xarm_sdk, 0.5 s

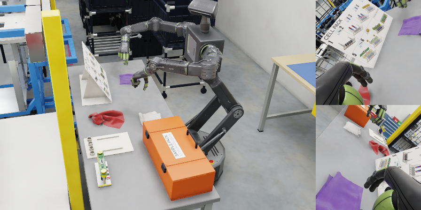R 507 -206 126, 3 13 -99, 28 95 13, 44, tips 15 17 124, 23 76 125, 7 77 125, -10 40 66, -21 39 60. L 502 241 178, 2 -3 -100, -72 70 -3, 44, tips 15 -17 124, 24 -76 125, 6 -77 125, -10 -40 66, -22 -39 59. Base. Camera 888 2026 1257, -23 -80 -55, -97 25 3
right.set_servo_cartesian([506.9, -206.2, 126.1, 172.3, -0.5, 163.5])
right.set_gripper_position(390)
right.move_thumb(14.8, 17.4, 124.3)
right.move_index(23.4, 76.2, 125.2)
right.move_middle(6.6, 76.7, 125.2)
right.move_ring(-9.8, 40.3, 65.6)
right.move_little(-21.5, 38.8, 59.8)
left.set_servo_cartesian([502.3, 241.3, 177.8, -178.1, -0.2, -134.3])
left.set_gripper_position(393)
left.move_thumb(14.6, -17.0, 124.3)
left.move_index(23.5, -76.4, 125.4)
left.move_middle(6.1, -76.6, 125.2)
left.move_ring(-10.0, -40.2, 66.0)
left.move_little(-21.6, -39.4, 59.3)
base.move(0.0, 0.0, 0.0)

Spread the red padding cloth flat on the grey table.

right.set_servo_cartesian([510.9, -198.5, 142.5, 175.0, -0.1, 160.6])
right.move_thumb(15.0, 18.0, 124.3)
right.move_index(23.4, 76.3, 125.2)
right.move_middle(6.6, 76.8, 125.2)
right.move_ring(-9.8, 40.2, 65.3)
right.move_little(-20.5, 39.1, 59.4)
left.set_gripper_position(396)
left.move_thumb(14.7, -17.6, 124.3)
left.move_index(23.5, -75.9, 125.4)
left.move_middle(6.0, -76.1, 125.2)
left.move_ring(-10.0, -40.9, 65.6)
left.move_little(-21.4, -39.6, 59.0)
base.move(0.2, 0.0, 0.0)
